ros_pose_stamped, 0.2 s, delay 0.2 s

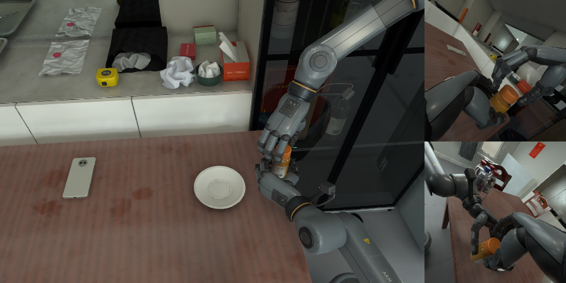R 495 38 956, 0 0 -100, 4 100 0, 51, tips 17 12 124, 27 80 125, 6 79 125, -15 79 121. L 497 41 909, 41 -88 -24, -91 -42 1, 36, tips 17 -16 124, 25 -68 125, 6 -69 125, -14 -67 121. Camera 290 537 1542, 45 -51 -73, -76 -65 -1
right_pose: {position: {x: 0.4948, y: 0.0382, z: 0.9563}, orientation: {x: -0.020, y: -1.000, z: 0.001, w: 0.002}}
right_gripper: {position: 0.0508}
right_thumb: {thumb_x: 0.0170, thumb_y: 0.0124, thumb_z: 0.1237}
right_index: {index_x: 0.0266, index_y: 0.0803, index_z: 0.1249}
right_middle: {middle_x: 0.0056, middle_y: 0.0790, middle_z: 0.1247}
right_ring: {ring_x: -0.0155, ring_y: 0.0792, ring_z: 0.1211}
left_pose: {position: {x: 0.4974, y: 0.0413, z: 0.9088}, orientation: {x: 0.667, y: -0.421, z: 0.517, w: 0.334}}
left_gripper: {position: 0.0362}
left_thumb: {thumb_x: 0.0166, thumb_y: -0.0159, thumb_z: 0.1237}
left_index: {index_x: 0.0254, index_y: -0.0681, index_z: 0.1245}
left_middle: {middle_x: 0.0056, middle_y: -0.0693, middle_z: 0.1245}
left_ring: {ring_x: -0.0144, ring_y: -0.0670, ring_z: 0.1212}

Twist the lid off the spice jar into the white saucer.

right_pose: {position: {x: 0.4949, y: 0.0383, z: 0.9568}, orientation: {x: -0.020, y: -1.000, z: 0.000, w: 0.001}}
right_gripper: {position: 0.0380}
right_thumb: {thumb_x: 0.0170, thumb_y: 0.0185, thumb_z: 0.1237}
right_index: {index_x: 0.0253, index_y: 0.0719, index_z: 0.1249}
right_middle: {middle_x: 0.0056, middle_y: 0.0709, middle_z: 0.1247}
right_ring: {ring_x: -0.0152, ring_y: 0.0713, ring_z: 0.1212}
left_pose: {position: {x: 0.4975, y: 0.0413, z: 0.9091}, orientation: {x: 0.666, y: -0.420, z: 0.517, w: 0.334}}
left_gripper: {position: 0.0214}
left_thumb: {thumb_x: 0.0200, thumb_y: -0.0524, thumb_z: 0.1135}
left_index: {index_x: 0.0235, index_y: -0.0495, index_z: 0.1185}
left_middle: {middle_x: 0.0056, middle_y: -0.0586, middle_z: 0.1214}
left_ring: {ring_x: -0.0144, ring_y: -0.0619, ring_z: 0.1194}
